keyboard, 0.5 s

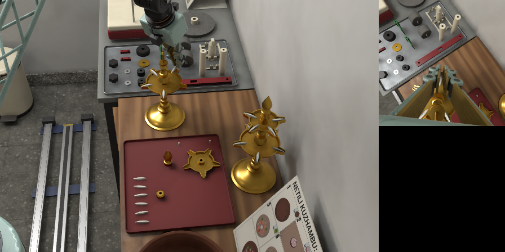R -23 1063 1291, 20 94 29, 82 0 -58, 6. Camera 1283, 1 74 68, 100 -2 0

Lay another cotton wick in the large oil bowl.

> f14
